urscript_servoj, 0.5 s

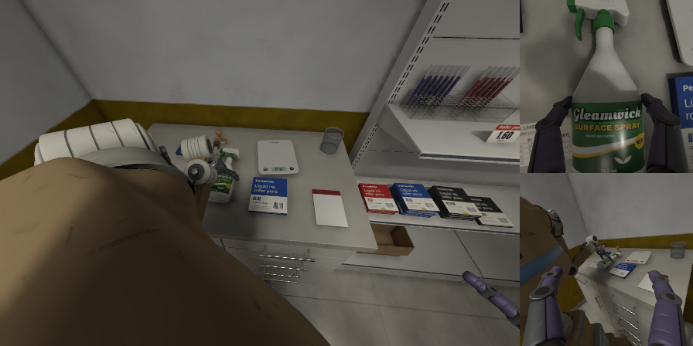R joints 14 43 -5 126 -62 29 162, 285 -106 286, 0 100 -7, 96 -2 -29, 126, tips 0 -74 146, 0 74 147. L joints -8 -2 40 130 23 -101 71, 239 507 39, 29 23 -93, 67 -74 3, 101, tips 0 60 149, 0 -57 150. Torso joints 588. Camera 64 60 585, 42 51 -75, 77 -64 0
servoj([0.2455, 0.7516, -0.0948, 2.2033, -1.0769, 0.4996, 2.8269]) # right
rq_move(0) # right
set_thumb([0.000, -0.074, 0.146]) # right
set_index([0.000, 0.074, 0.147]) # right
servoj([-0.1473, -0.0360, 0.6926, 2.2719, 0.4083, -1.7682, 1.2475]) # left
rq_move(51) # left
set_thumb([0.000, 0.060, 0.149]) # left
set_index([0.000, -0.057, 0.150]) # left
set_torso([0.588])

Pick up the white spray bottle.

servoj([0.2460, 0.7513, -0.0952, 2.2024, -1.0771, 0.4999, 2.8263]) # right
servoj([-0.1591, -0.0645, 0.6929, 2.2664, 0.4149, -1.7337, 1.2315]) # left
rq_move(4) # left
set_thumb([0.000, 0.069, 0.146]) # left
set_index([0.000, -0.070, 0.146]) # left
